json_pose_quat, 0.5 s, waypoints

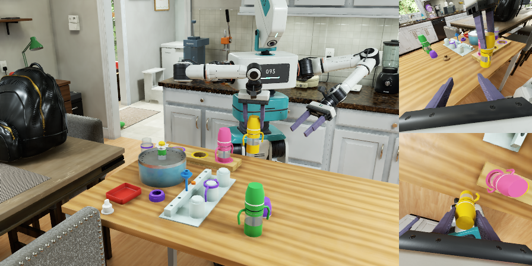R 339 -148 178, -21 13 -97, -51 -86 0, 59. L 405 47 156, 24 -81 -53, -96 -28 0, 75. Base. Camera 1866 -760 715, -92 22 -33, 23 97 0
{"right": {"position": [0.339, -0.148, 0.178], "rotation": [0.034, -0.957, 0.262, 0.119], "gripper": 0.059}, "left": {"position": [0.405, 0.047, 0.156], "rotation": [0.290, 0.699, -0.526, 0.388], "gripper": 0.075}, "base": [0.000, 0.000, 0.000]}

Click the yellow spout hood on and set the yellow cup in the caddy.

{"right": {"position": [0.236, -0.240, 0.197], "rotation": [0.020, -0.978, 0.163, 0.127], "gripper": 0.051}, "left": {"position": [0.404, 0.046, 0.156], "rotation": [0.289, 0.699, -0.526, 0.388]}}
